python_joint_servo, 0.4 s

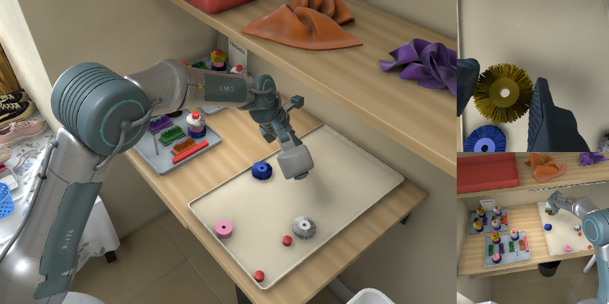R joints -10 32 89 -28 35 -129, 734 51 105, 49 -19 -85, -36 -93 0, 54. Torso joints 25. Base. Camera 155 -412 816, 43 57 -70, 79 -61 -1
arm.servo_j([-0.167, 0.552, 1.555, -0.491, 0.605, -2.257])
arm.gripper.move(0.054)
torso.move(0.025)
base.move(0.000, 0.000, 0.000)

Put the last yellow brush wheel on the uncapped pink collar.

arm.servo_j([-0.374, 0.473, 1.679, -0.612, 0.674, -1.946])
arm.gripper.move(0.045)
